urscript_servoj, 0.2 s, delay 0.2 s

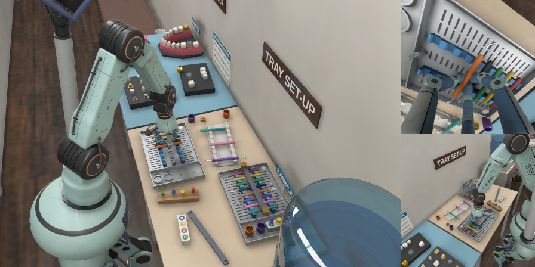R joints -44 21 130 -15 24 -39, 247 258 41, 1 0 -100, -10 99 0, 12, tips 0 -17 146, 10 6 146, -11 6 147. Torso joints 272. Base. Camera 212 -934 1168, 10 73 -67, 99 -16 -2
servoj([-0.7682, 0.3674, 2.2641, -0.2538, 0.4163, -0.6781])
rq_move(234)
set_thumb([0.000, -0.017, 0.146])
set_index([0.010, 0.006, 0.146])
set_middle([-0.011, 0.006, 0.147])
set_torso([0.272])
set_base([0.000, 0.000, 0.0000])

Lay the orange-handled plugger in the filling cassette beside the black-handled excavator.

servoj([-0.7709, 0.3808, 2.2647, -0.2793, 0.3978, -0.6593])
rq_move(255)
set_thumb([0.000, -0.010, 0.144])
set_index([0.008, 0.002, 0.144])
set_middle([-0.007, 0.001, 0.144])
